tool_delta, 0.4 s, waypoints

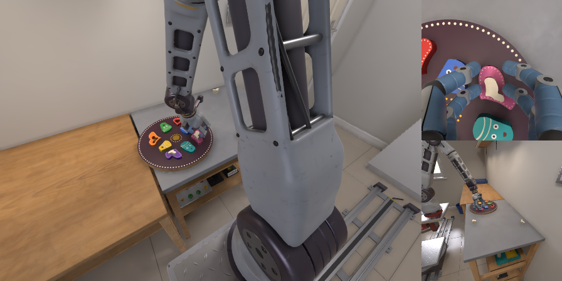R -55 464 517, 15 91 38, 90 3 -44, 28, tips 18 -22 146, 18 22 147, -18 23 146, -18 -23 147. Camera 517, 0 72 70, 100 0 0

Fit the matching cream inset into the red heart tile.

R508504488499500500502i500500500m500500500r500500500
